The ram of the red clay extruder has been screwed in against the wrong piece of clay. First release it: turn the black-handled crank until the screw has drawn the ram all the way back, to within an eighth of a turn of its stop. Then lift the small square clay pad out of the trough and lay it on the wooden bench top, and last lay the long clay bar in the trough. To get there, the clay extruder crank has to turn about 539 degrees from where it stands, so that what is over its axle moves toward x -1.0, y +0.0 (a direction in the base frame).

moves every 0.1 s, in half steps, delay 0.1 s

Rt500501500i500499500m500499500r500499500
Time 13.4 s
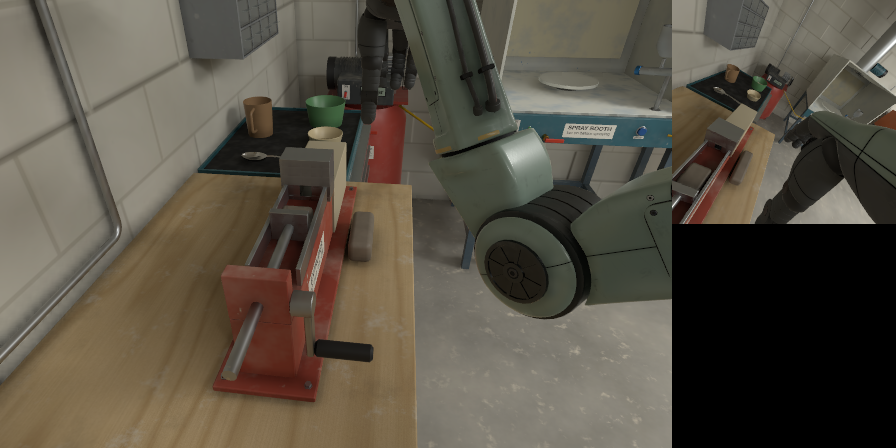C534 R516548405495599509526493596115t519487648i527625649m505626650r484626645e549560327

Rt502507501i501502499m500485501r500489502
Rt503511502i501486504r499485503
Rt503515501i502485503m500485500r499485502
Rt503516500i504485503m500486499r500487501
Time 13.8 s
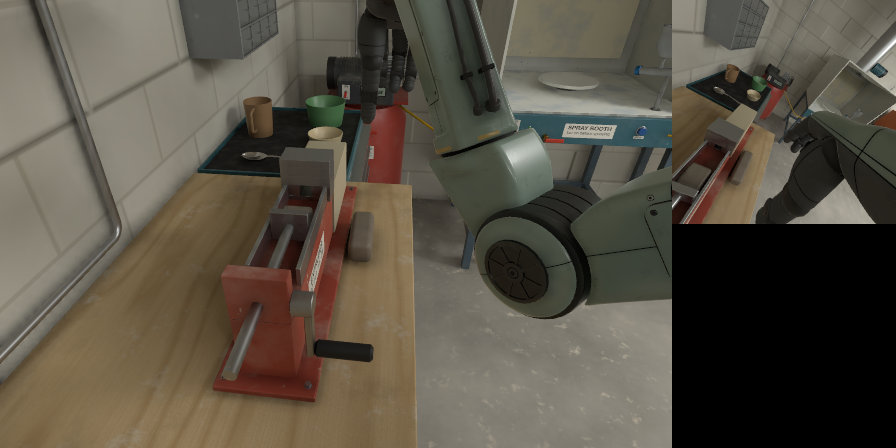C534 R516548405495599509526493596095t522498649i529614652m505611651r483612648e549560327

Rt502515499i504485502m500486499r501491500
R500500500i503485501m500489500r501493499
Rt500504500i501485501r500495499
Ri499485500m500498500r500495499
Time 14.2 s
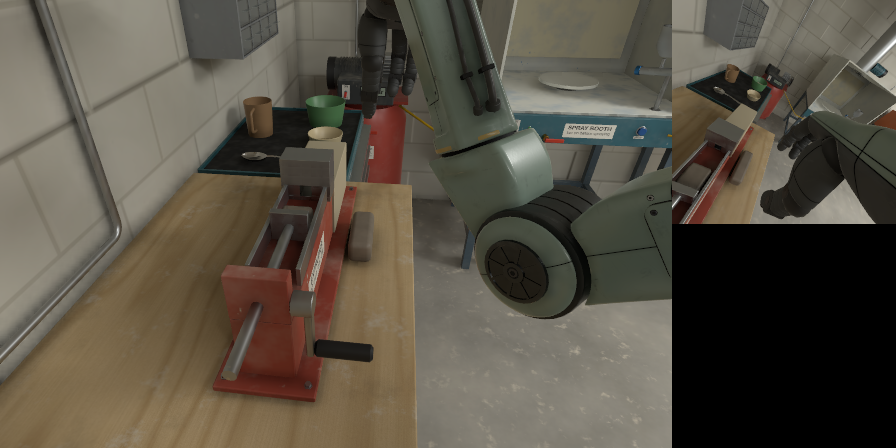C534 R516548405495599509526493596065t524513648i533596654m505596650r484601647e549560327

Ri499485499r500496498
Ri498485498r500496498
Ri498486497r500498499
Ri498486497
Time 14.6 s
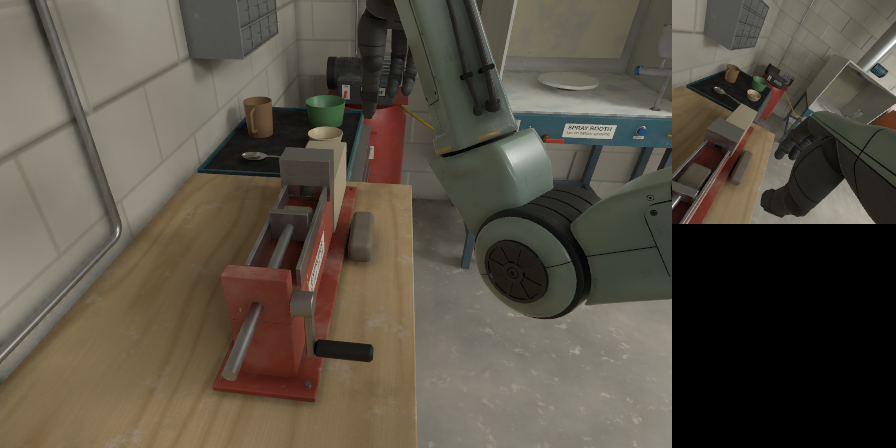C534 R516548405495599509526493596056t524513649i531579652m505596650r484597645e549560327

Ri498486496
R502506492500500502500i498486495
R505518478501498506500i498487495
R509530467502496511500i498487494
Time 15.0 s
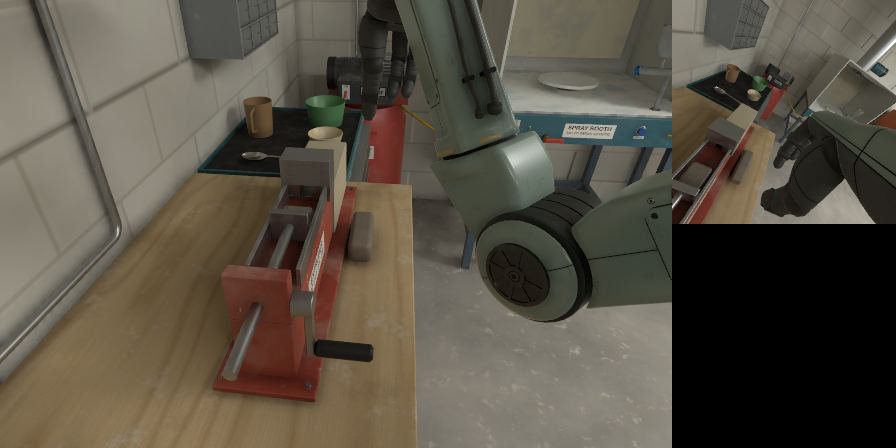C534 R517550403493599509526493596046t524513649i528559646m505596650r484596645e550563325

R511538457501496513500i499490494
R512544452501496515500i499493496
R511548447499496514500i499496496
R511548447499496516500i499496497
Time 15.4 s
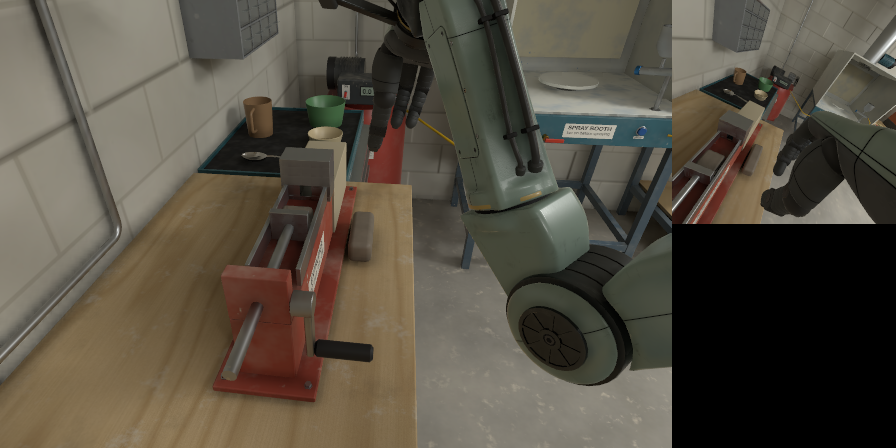C534 R519559393482598510523495597040t524513649i526548640m505596650r484596646e558574316

R511548447501496516500i500497497
R513548450501496515500i500497497
R513548448501496515500
R511548447501494516500i500498497
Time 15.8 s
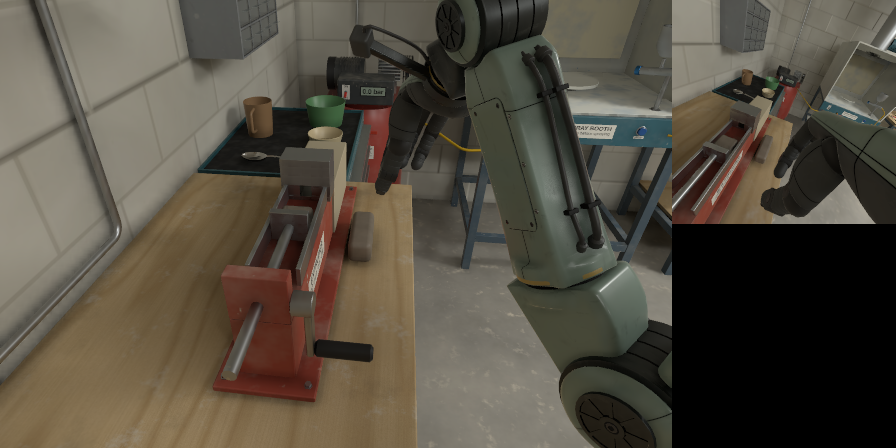C534 R521569381470595510521496598038t524513649i526545636m505596650r484596646e569584302

R511550449499494516500i500498497
R510552451498496518500i500498497
R508554453500494520500i500498497
R504556454502494521500i499498497
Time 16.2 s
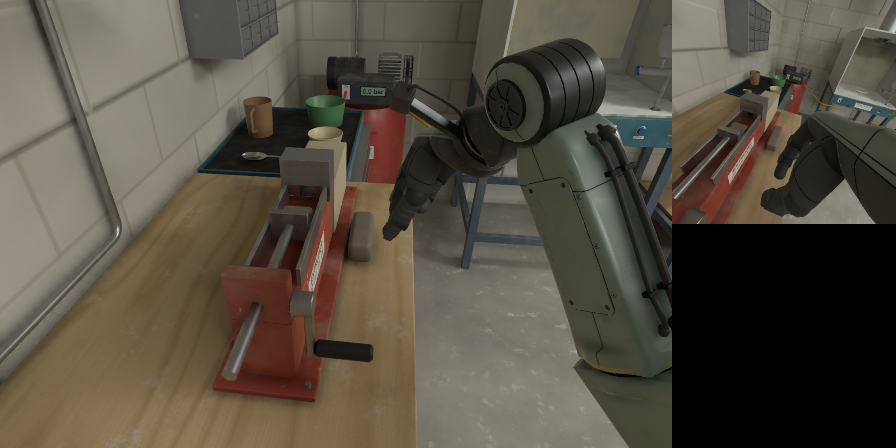C534 R522581370457590508517499599037t524513649i526542632m505596650r484596646e582592286

R501556455501494523500i499498497
R499558459502494521500i500499497
R493560464501496515500i500499497
R488562469500498508500i500499497
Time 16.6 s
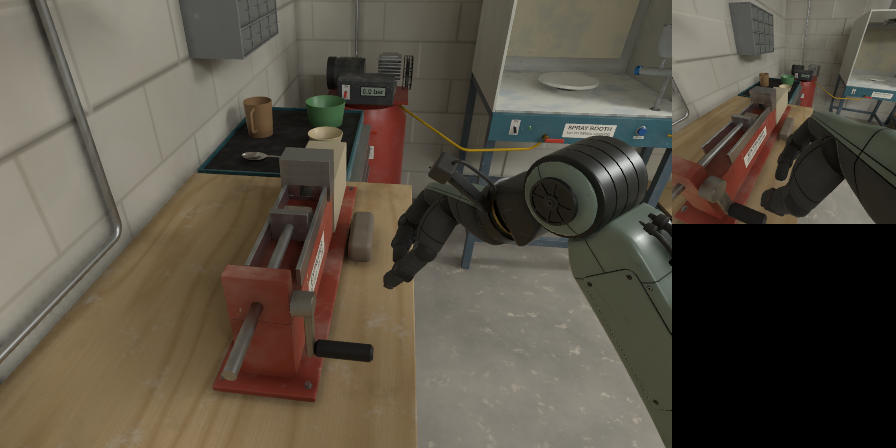C534 R522591362445583508513500599036t524513649i526540629m505596650r484596646e593594272

R481564473i500499496
R476564479i500499496
R473564482i500499496
R472560488i500498496
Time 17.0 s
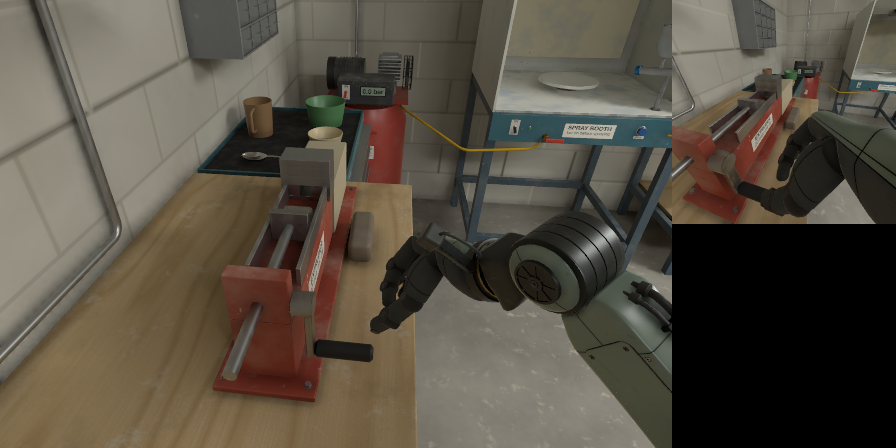C534 R516607356443582507513500599035t524513649i525538623m505596650r484596646e601594261

R471554494i500498496
R474544498i500499496
R479532502i500499496
R487518501i500499496
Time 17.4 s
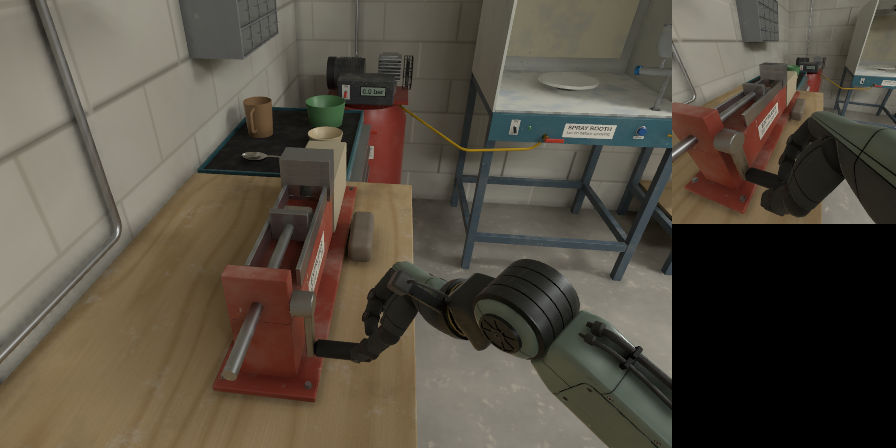C534 R510617355443582507513500599034t524513649i525537618m505596650r484596646e602594262

Ri500499496
Ri500500496
Ri500500496
Ri500500496
R493510503i499500496
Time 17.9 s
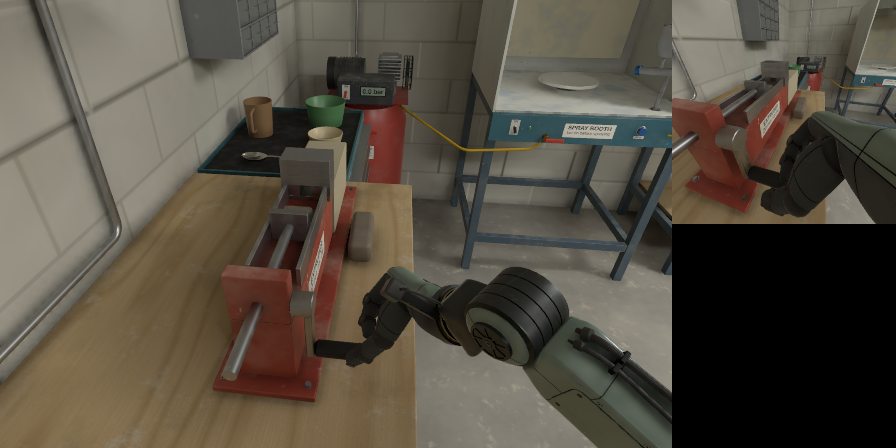C534 R510618355443582507513500599034t524513649i525536612m505596650r484596646e601594262

R483526503i500500496
R475538503i500500496
R471542504i500500496
R472540504i500500496
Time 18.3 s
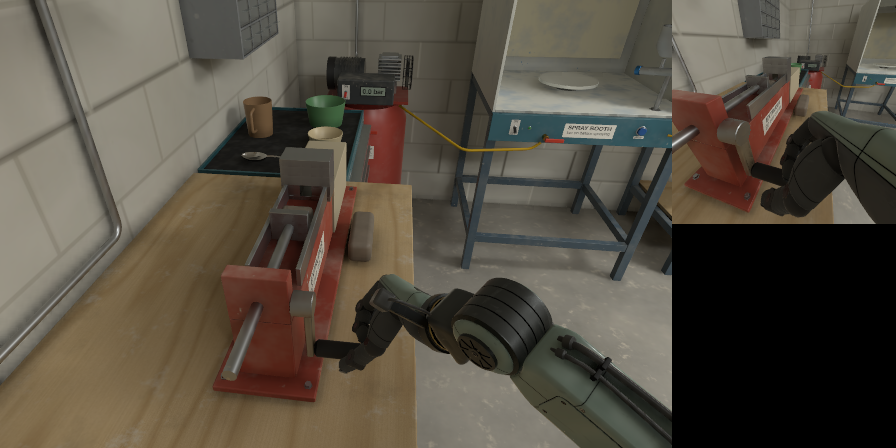C534 R506624356443582507513500599034t524513649i525536607m505596650r484596646e600594264

R477534503i500500496
R484522501i500501496
R494510499i500501496
R500504500i500502497
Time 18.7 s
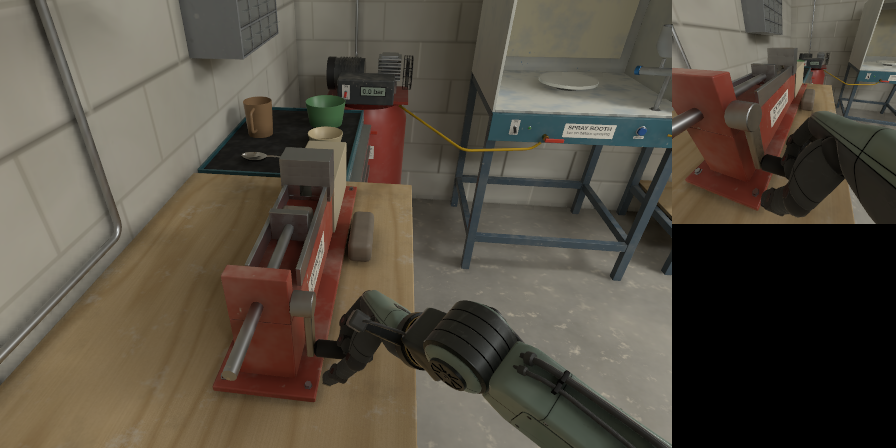C534 R501630357443582507513500599034t524513649i525536600m505596650r484596646e598594265

Ri500502497
Rt501506500i501503499m500499500r500498500
Rt502521500i501502497m499492501r499491501
Ri500501496m499491500r498486498
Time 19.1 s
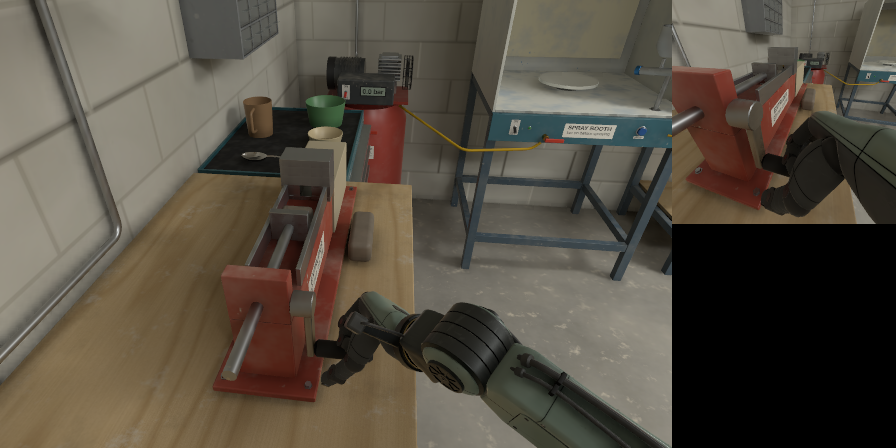C534 R501630356443582507513500599028t525520649i526539596m505594650r484594646e598594265

Ri499500495m499490500r499486497
Rm500490499r500487497
Rm501490499r501488497
Rm501490498r501489497
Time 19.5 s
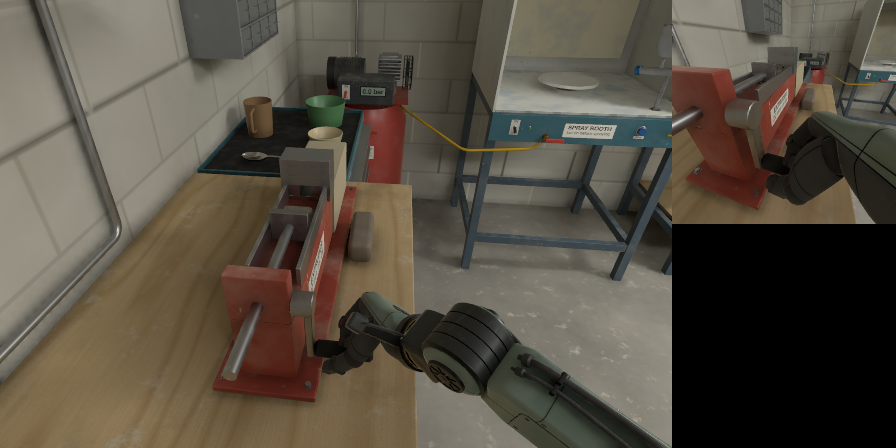C534 R501630357443582507513500599008t526533649i525539591m504582650r483578643e598594265

Rm501490498r501489497
Rm500490497r501490497
Rm500490497r501490497
Rm500490497r501491496
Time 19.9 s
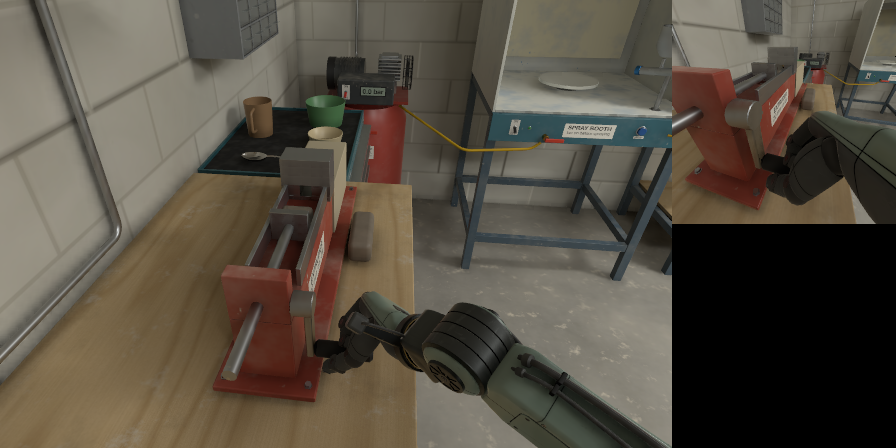C534 R501630357443582507513500599000t526534649i525539591m505568646r484562639e598594265

Rm501491497r501491496
hold
Rm501495498
R502498511m500494497
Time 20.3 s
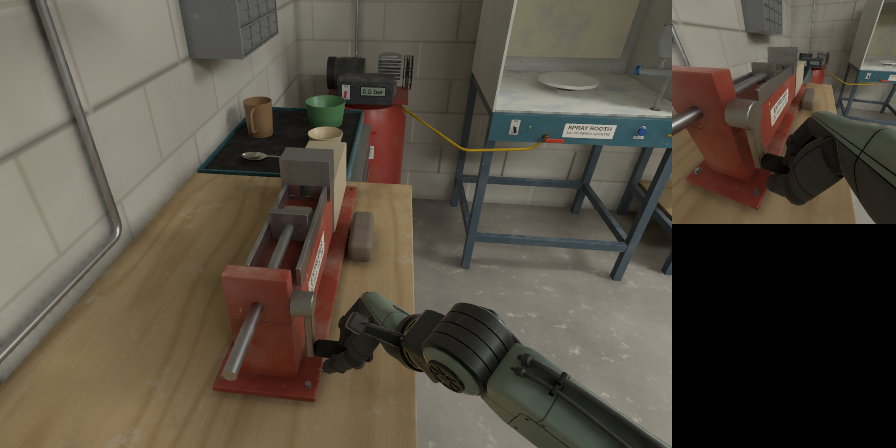C534 R501631357443582507513500599000t526534649i525539591m506560644r485554635e598594265

R503496525m500493497
R505488544m500494497
R507476563t499504499m500497498
R508460569t498508499m500500499
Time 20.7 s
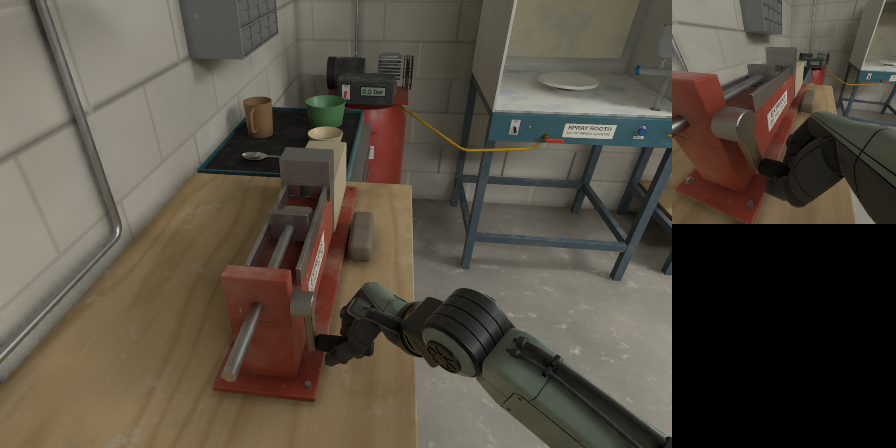C534 R502629365443582507512500599001t523527650i525539591m506555643r485553635e594594269

R509446563t499512499m500503500
R508434551t499516499m501503500
R506426538m501500498r501498500
R503422523t502519498m501494496r502494497
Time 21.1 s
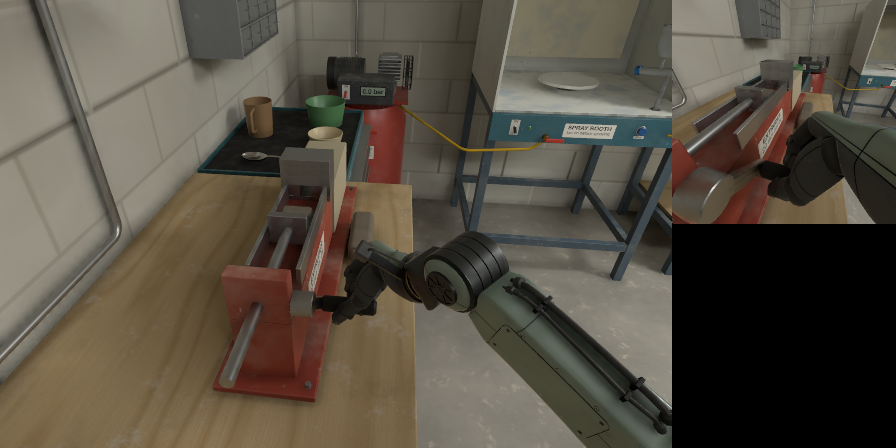C534 R504619376443582507512500599004t519529651i525539591m506564646r484558637e590594275

R502414509
R502412492t502503498m500490497r500492494
R499418477t501497497r500491493
R495428464t501495497m500491497r500493494
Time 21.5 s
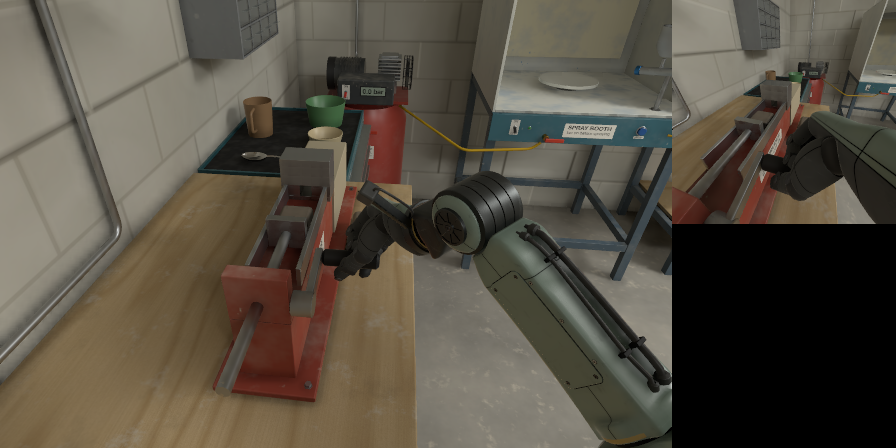C534 R504600377443582507513500599000t520536649i525539591m506562646r485552634e585593281

R493440456t500496498m500489494r501495496
R492450443t500500501m501488492r500499500
R491458435m501491493r500505504
R491468428t500502501m502495495r500509507
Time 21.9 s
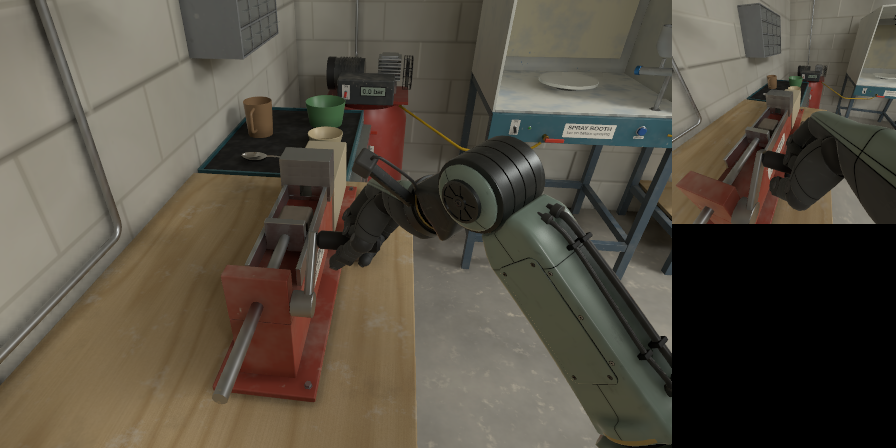C534 R502589365443582508513500599000t520533648i525539591m505555642r485549632e584593279

R490480422i500500499m501499497r499508505
R490496422m501501498r500502501
R490510422m500500499r500498498
R491528427m501500500r500497498
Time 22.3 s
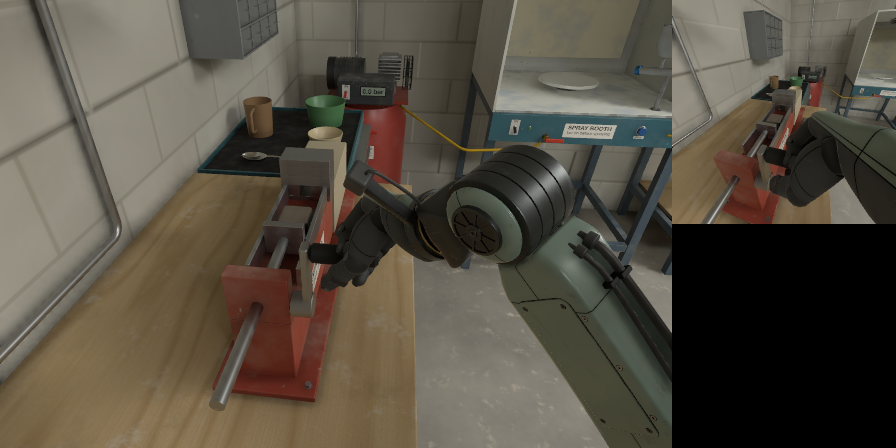C534 R500587349443582508513499599000t520534648i525539589m506561643r485555636e588594273

R492544433m501497500r500497499
R494560443m501493500r500496498
R495576454m500493500r501496498
R496582469m499492499r500498499
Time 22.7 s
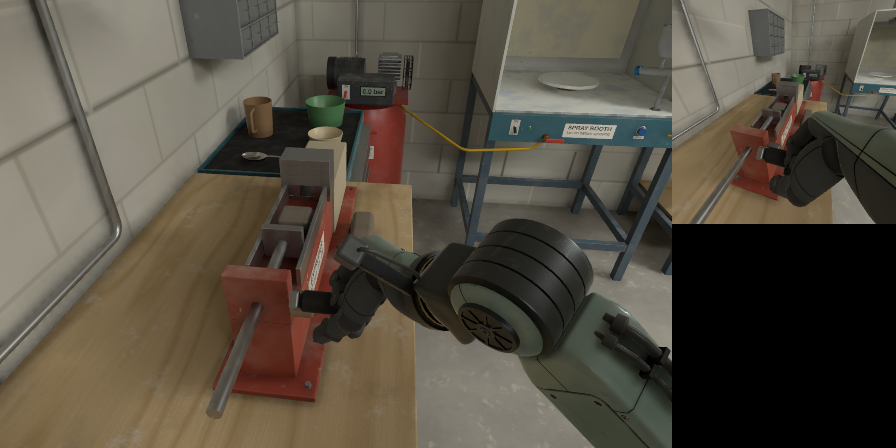C534 R499597336443582508513499599000t520534648i525538587m507557645r485551634e597594266

R497584483m499495498r500501500
R501584496m499499497r500502501
R503582507m499507500r500502501
R506578522m500507500
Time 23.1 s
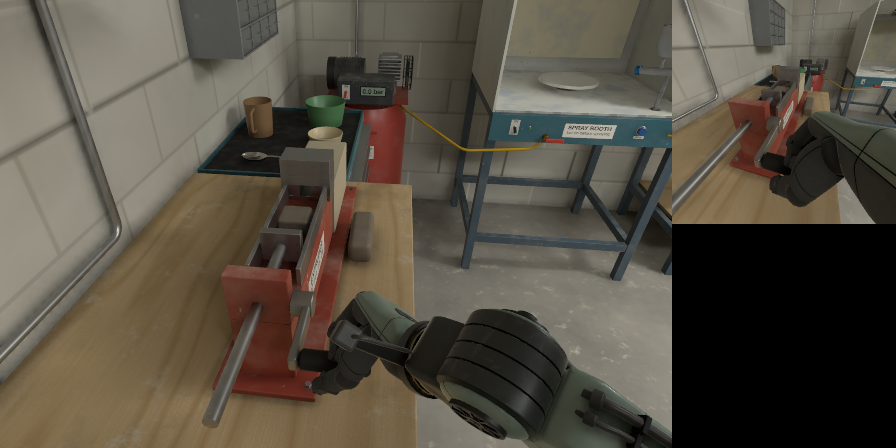C534 R498614334443582507513500599000t520534648i525538588m505555642r486552634e604594263

R507572536m500507500
R508562549m501502500
R508552557m501499501
R509540565
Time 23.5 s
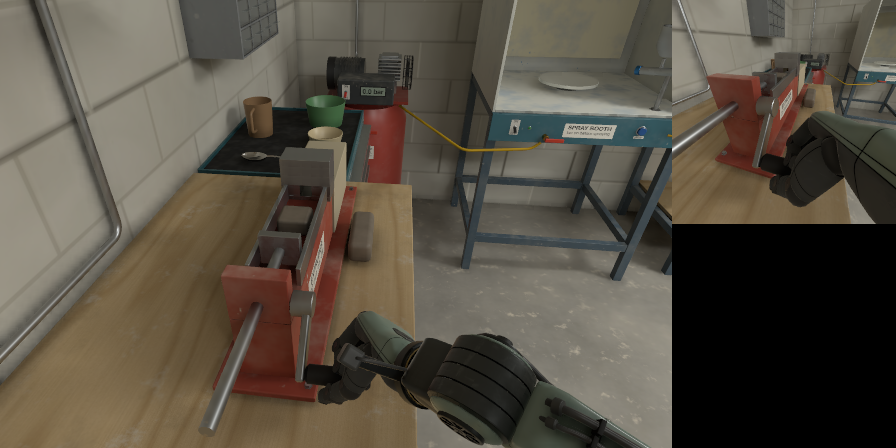C534 R500627344443582507512500599000t520534648i525538588m506561643r485553635e603594263

R510528570m500498500
R511512574
R510498578t501503500
R510480578t501506501i500501500
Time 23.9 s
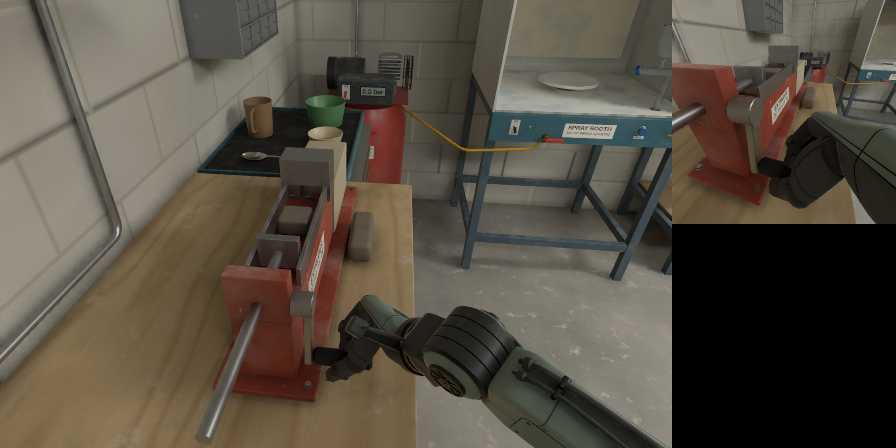C534 R502631360443582507512501599000t519529649i525539589m506559643r485553635e597595267

R509464572t503511500
R509452563t504513500
R507440555t504514499m500499500
R505428546m500497499
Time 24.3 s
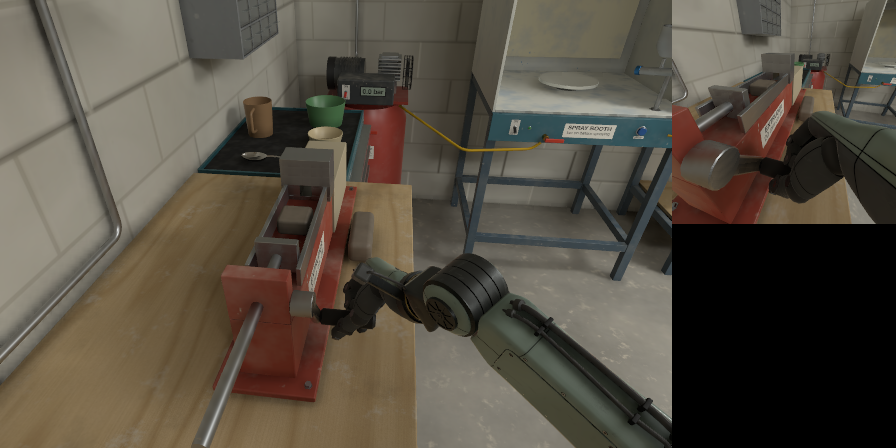C534 R504623373443582507512500599000t520533651i525540589m506561645r485553635e590594274

R503422533t504509498m500494498
R503414517t503506497m500490496
R502412500t503503496m501489494r500497497
R499416484t501498496m502488492r501496496
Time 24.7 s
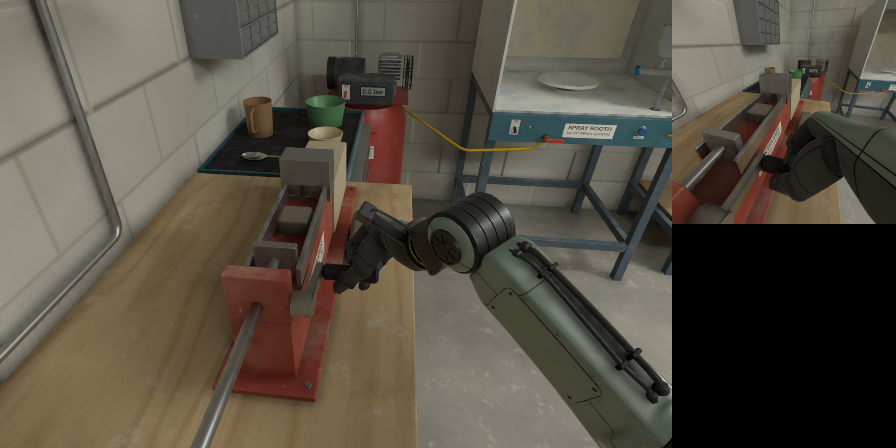C534 R504606378443582507513500599000t522537649i525540589m505559645r485553635e586593280

R496424471t500493497m502490493r501496497
R495432458t499497502m499499498r500501502
R491446447m499502499
R491458437t500502502i500500499m499503499
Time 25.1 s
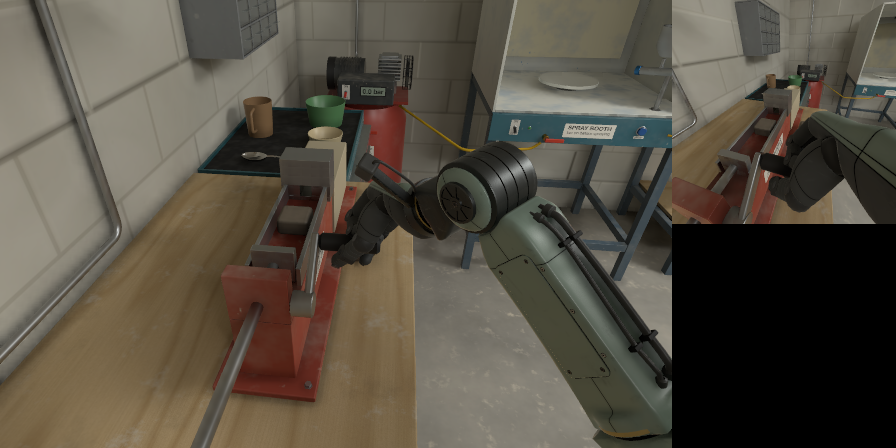C534 R503592371443582508513500599000t522532649i525539588m507561645r486552635e584593281

R489464428i500500499m499498497
R492476433m498493495
R493488447m499489495r500500499
R507496469m499490496
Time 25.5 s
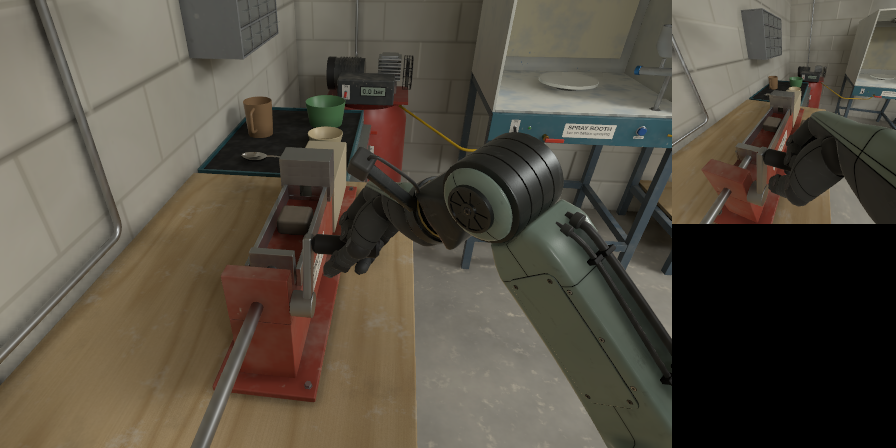C534 R501587357443582508513500599000t522534649i525539588m506561644r485553635e585593277

R525496489m500491497r500499498
R546498497m500491497r500500499
R564498495m501494498r500500501
R573496491m501497499
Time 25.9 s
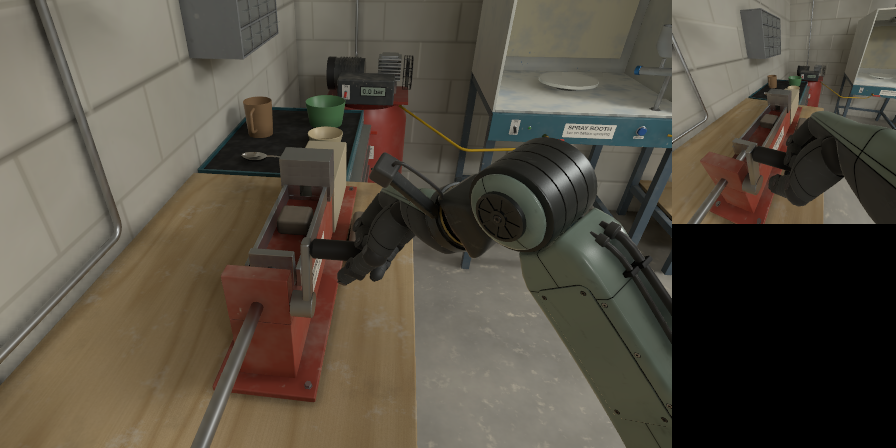C534 R510587356443582507513500599000t522534649i525539588m505554643r486553634e591594272

R572496489m501501499
R551500492m500505501
R521504498m500505502
hold
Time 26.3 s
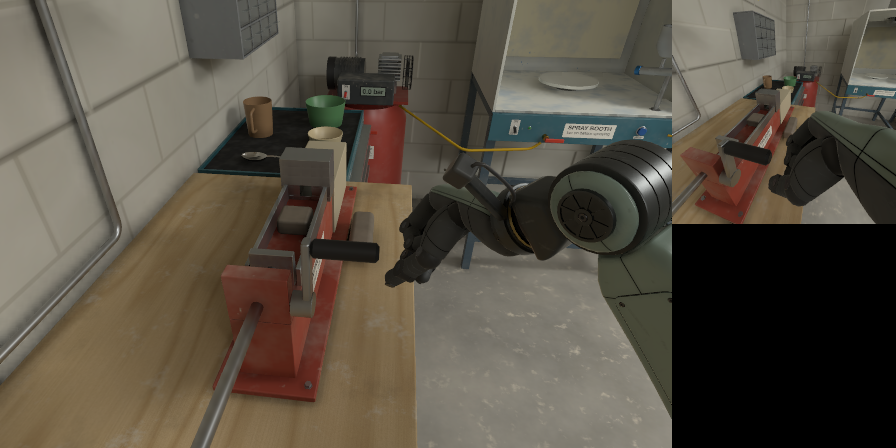C534 R521586354443582507513500599000t522534649i525539588m506557643r486553635e596594267

hold
hold
Rt500498500i500499507m499502500
Rt499488502i502507535m499513504r500497496
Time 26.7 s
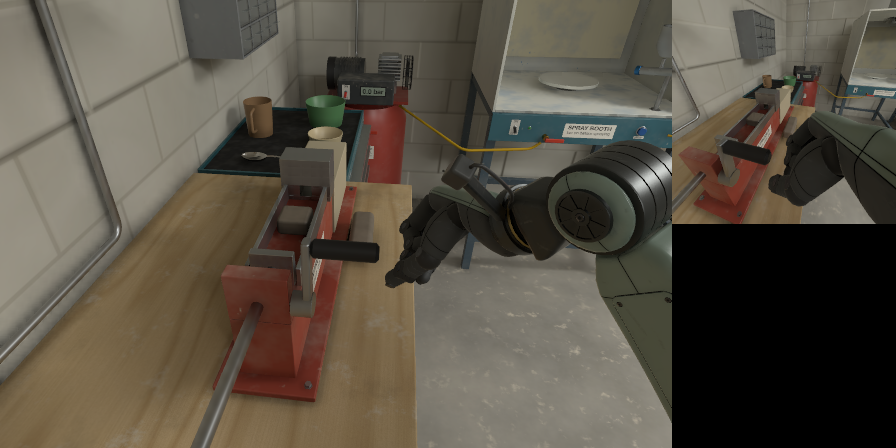C534 R521586354443582507513500599000t522534649i525539589m506558644r486553635e596594267

Rt499474503i504538560m500533509r501490479
R498500500t498462500i507578552m502548508r502490459
Rt499469498i503570527m503546504r501498456
Rt499478496i502545502m502536498r500506468
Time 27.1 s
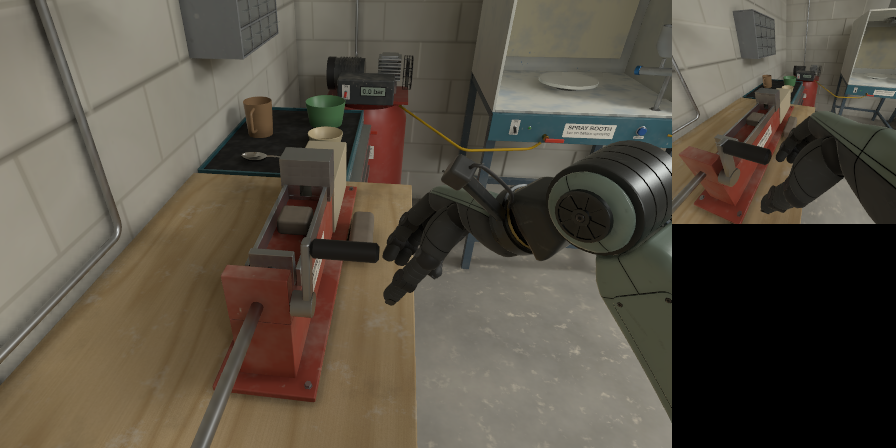C534 R521586354443582507513500599090t520498650i531607653m507606653r487542595e596594267

Ri500519496m501520497
hold
Rt500501500i500503499
R503492513t500505501i500496500m500497499
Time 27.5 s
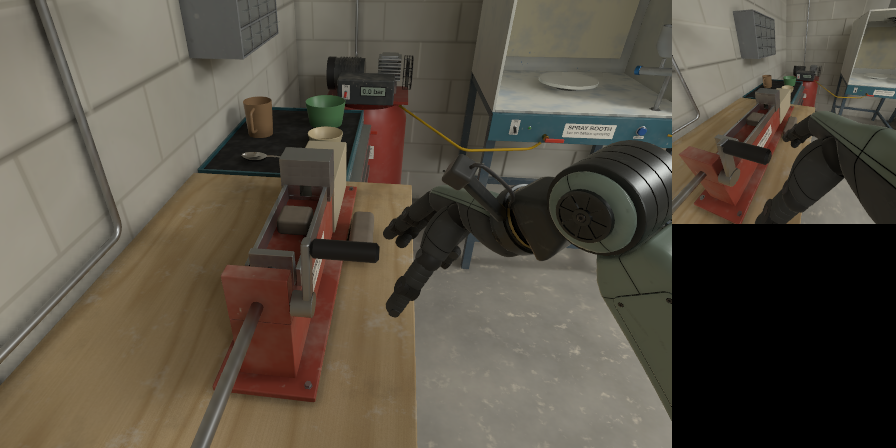C534 R521586354443582507513500599115t519488648i531624650m508625650r487549580e596594267

R509480533t500508501i500492501m500493500
R513468556i500491500m500490500
R515460575t500505500i500496498m500495500
R508460590t500504500m500495500
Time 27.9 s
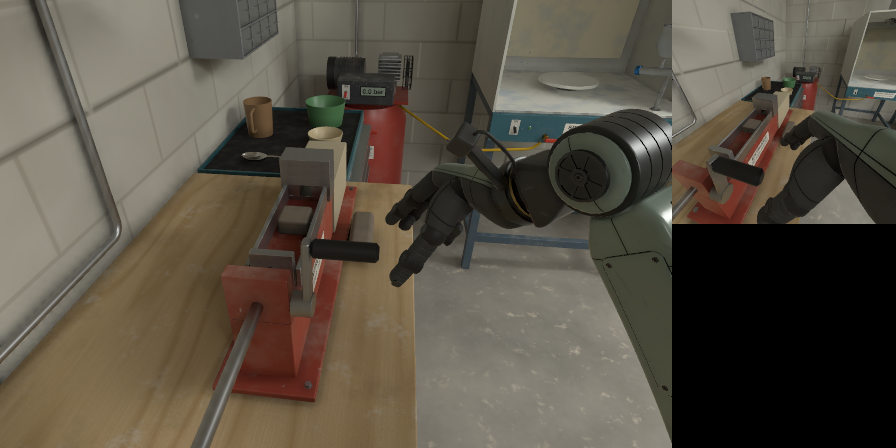C534 R523580365443582507513500599099t520496649i530611651m508616650r487549580e589594278

R494468597t500504500i500504499m500496500
R474484595501500496500t499500500i500501500m501500500
R456500591500500492500t500505501i500496500m500498500r500500499
R440516581500502490500t500501500i500499500
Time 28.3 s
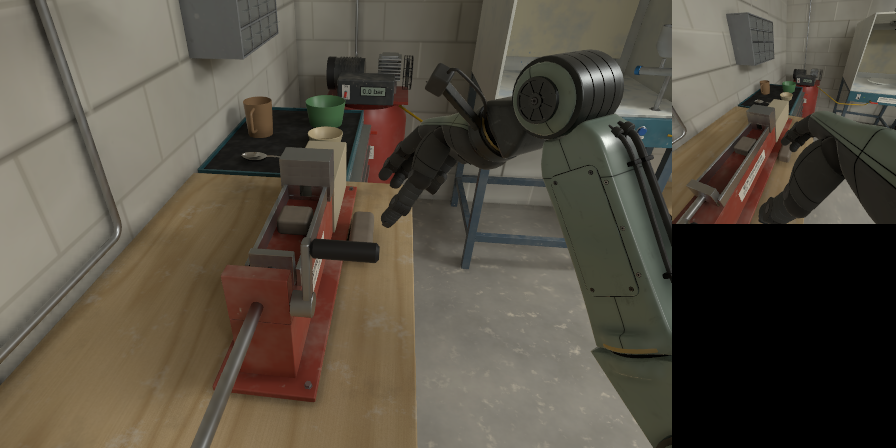C534 R518576386445584506512501599095t519499649i530612650m508614650r487549580e580589297

R429526573501502488500m500499500
R426532570501500488500t500508500i500498500m500495500r500500498
R426534568502500490500t500499500i500499500m500499500r500500501
R429534565502500492500t500503500i500498500m500497500r499500500
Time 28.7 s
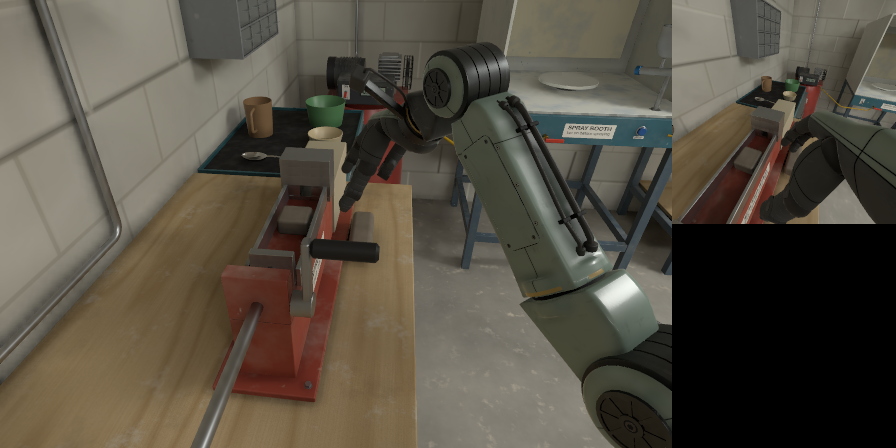C534 R503583402453588505512501599087t520505649i530610650m508610650r487549579e569582309

R434532562502502492500t500495500i500502500m500502500r500500501
R444526551501502494500
R458520536501500494500
R475512519
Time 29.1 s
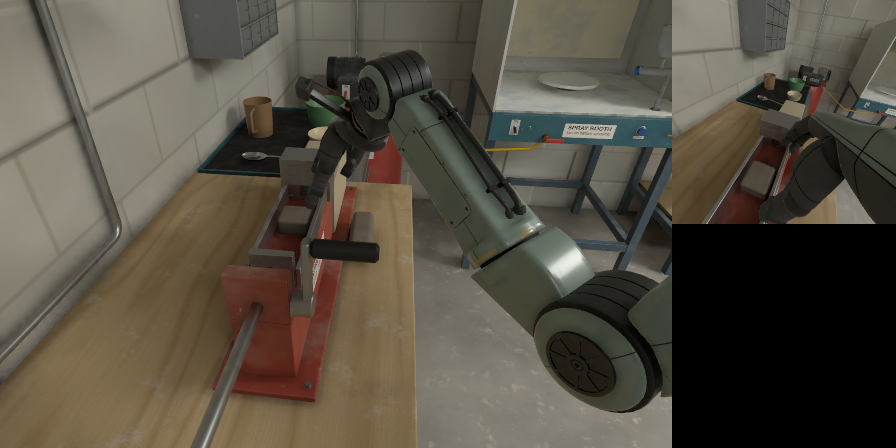C534 R492588413457590504512501599093t519501649i531612650m508612650r487549579e563576315

R491504506
hold
R498500498
hold
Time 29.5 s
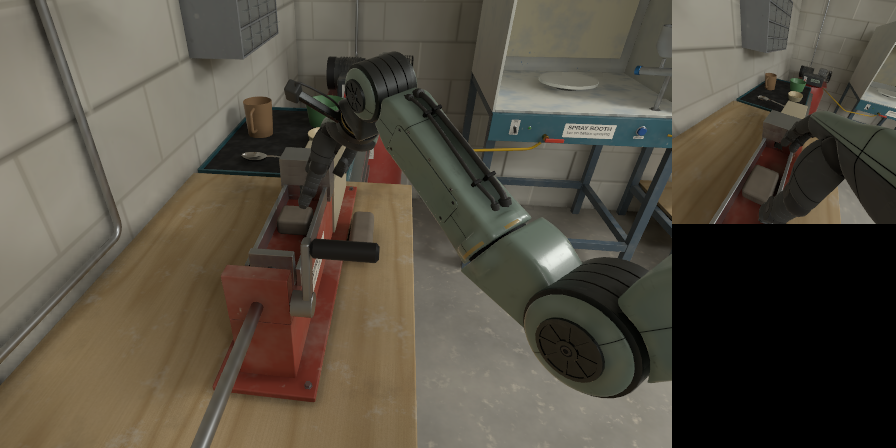C534 R490589415458591505512500599093t519500649i531612650m508612650r487549579e560574317

hold
R492514500500502500500t500499500i500499500m500498500
R484530501t500502500i500497500m500495500
R477540501500502500500i500496500
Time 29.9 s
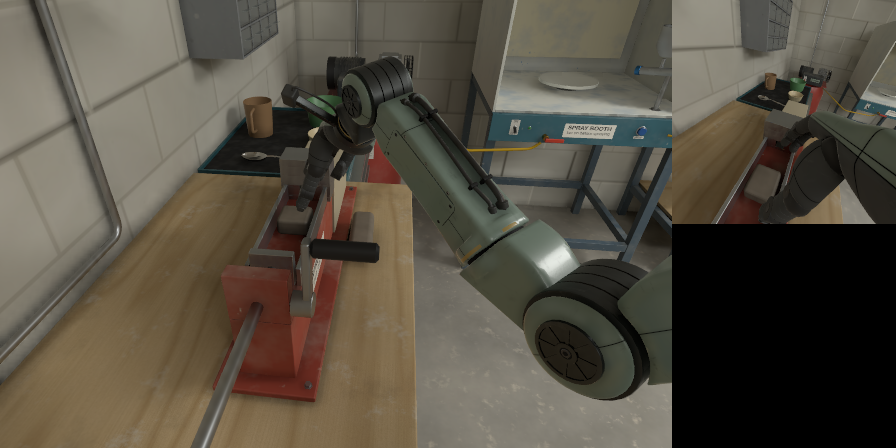C534 R488592415458591505513500599092t519500649i530611650m508610650r487549579e560574317

R477542503500502500500m500495500
R479544502t500502500i500496500m500495500
R484546501m500495500
R490540500i500496500m500495500
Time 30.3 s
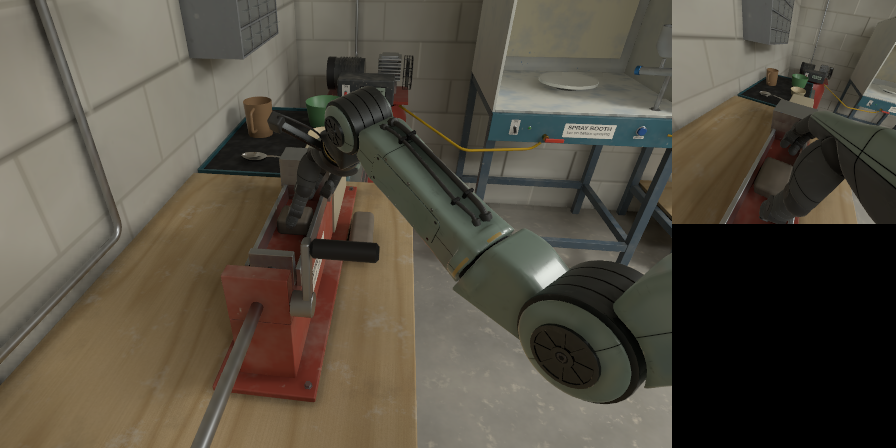C534 R483602415458591505513500599083t520503649i530606650m508604650r487549579e558574316

R494530501t500502499i500496500m500495500
R498516502i500496500m500495500
Rt500502500i500496500m500495500
R500498500500502500500t500505500i500496500m500495500
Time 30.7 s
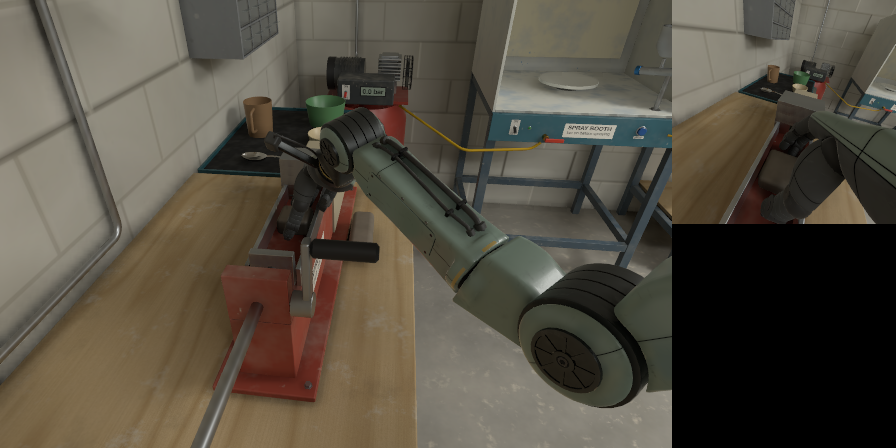C534 R482606416458591506513500599076t520505649i530602650m508598650r487549579e558574315

Rt500506500i500496500m500495500
Rt500504500i500496500m500495500
Rt500505500i500495500m500495500
Rt500505500i500495500m500495500
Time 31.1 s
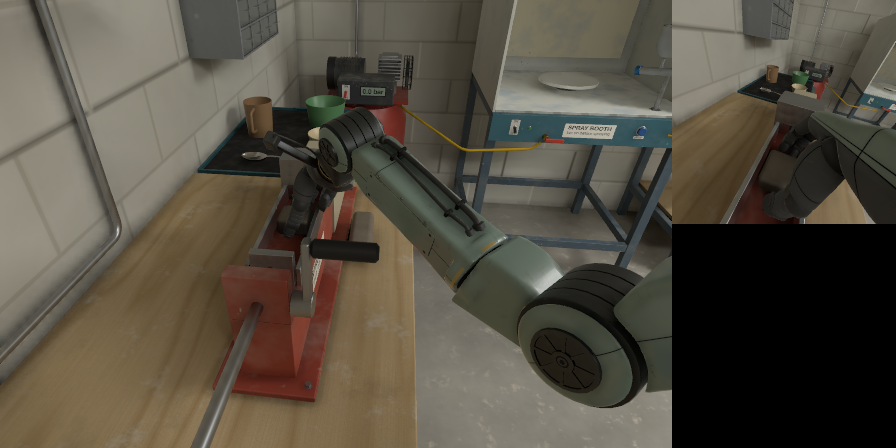C534 R482606416458591506514500599065t520511649i530596650m508592650r487549579e558574315

Ri500495500m500501500
Rt500505500i500495500m500502500
Rt500505500i500494500
Rt500501500i500494500
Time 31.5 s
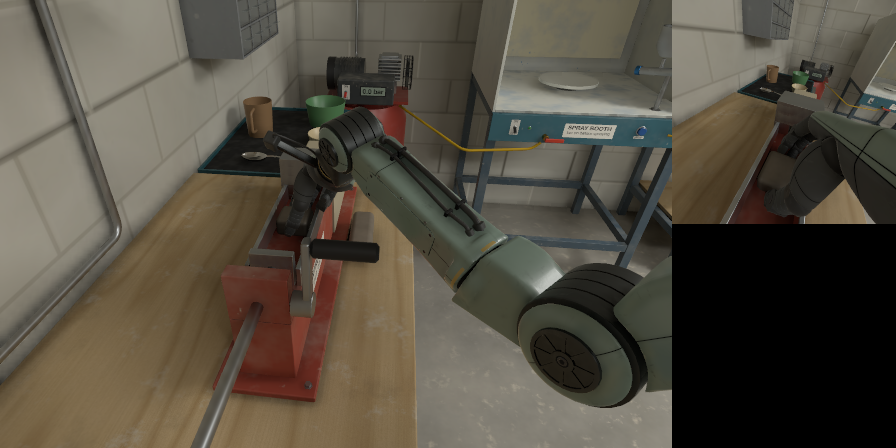C534 R482606416458591506514500599058t520515649i530591650m508592650r487549579e558574315

Rt500502500i500498500m500498500
Rt500507499i500497499m500496499r500500499
Rt501513499i500495499m500494499r500500496
R500496500t501514499i499494499m500494499
R502478500t501514499i499492499m500493499r500500496
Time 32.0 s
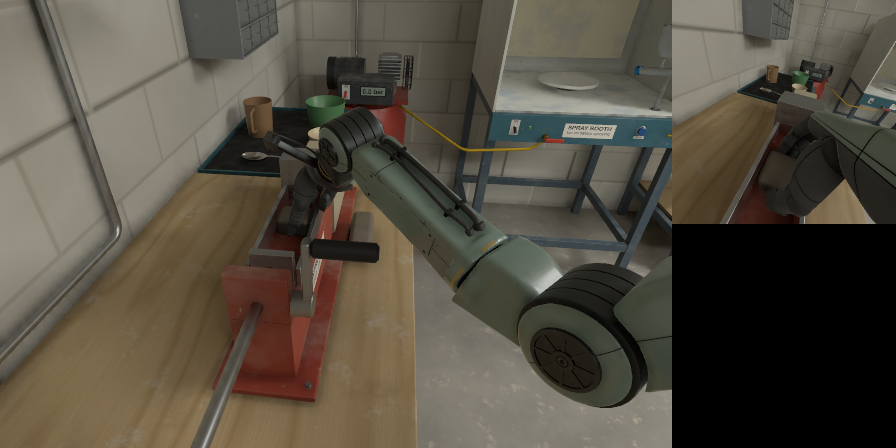C534 R482606416458591506514500599054t519517649i531590650m508590650r487549577e558574315

R502452500m500493498r500500497
R507428497r500500497
R518418492t502514498r500500497
R548438477r500501497
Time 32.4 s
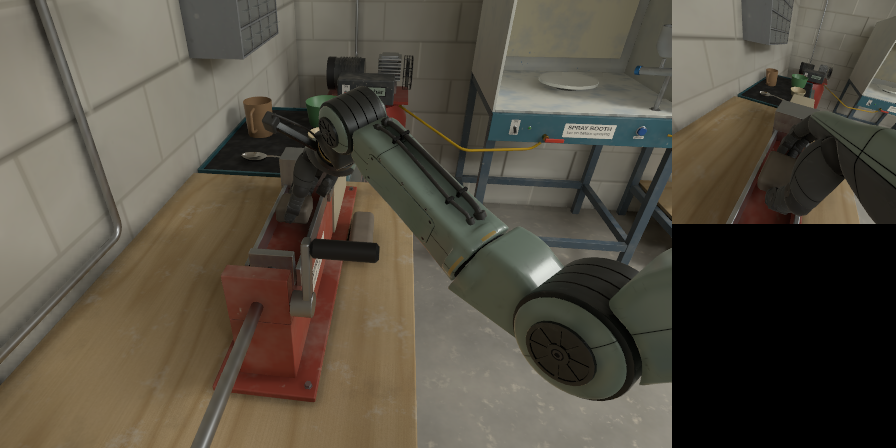C534 R483595415458591506514500599053t519517649i530589650m508590650r487549573e557573317

R577466467
R592490460r500501497
R596502461
R590520462
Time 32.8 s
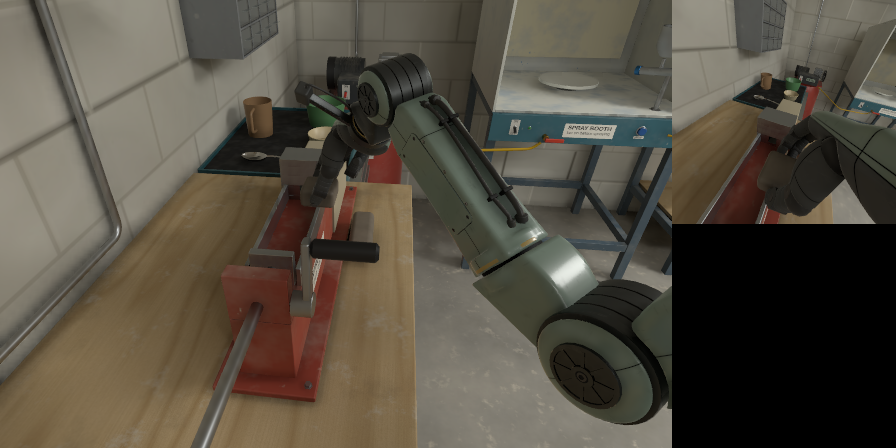C534 R500588408458591506515500599053t520517649i531589650m508589650r487550569e568580310

R581540464r499501498
R563566473
R543586482
R521596490
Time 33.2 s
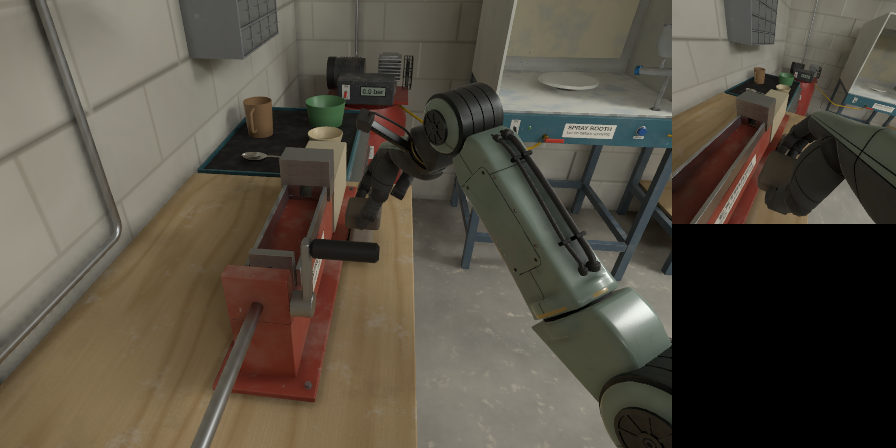C534 R516599402458591506514500599053t520517649i531589650m508589650r486551567e578588299

R507600497500500500500
R502602500
R500598500
R500592498
